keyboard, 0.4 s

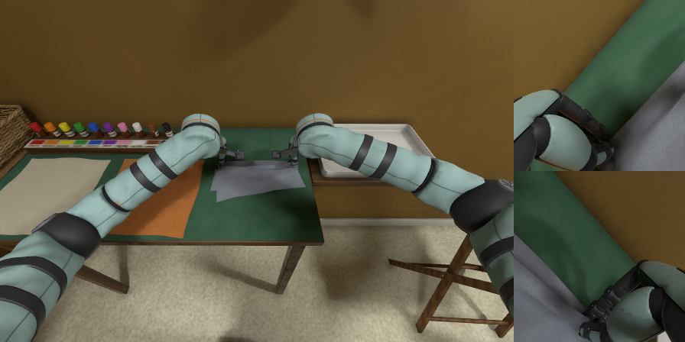R 106 449 421, -1 100 0, 0 0 100, 0, tips 12 28 104, 17 38 104, 4 43 104. L -102 449 421, 0 100 0, 0 0 -100, 0, tips 13 -38 102, 16 -47 106, 3 -43 104. Base. Head 0 34. Camera 470, 0 76 65, 100 0 0

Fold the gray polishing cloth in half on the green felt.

R> f1 thumb -1 -15 4 index 2 18 6 middle 0 11 3 L> f1 w1 thumb -1 17 6 index 0 -15 5 middle 0 -13 4
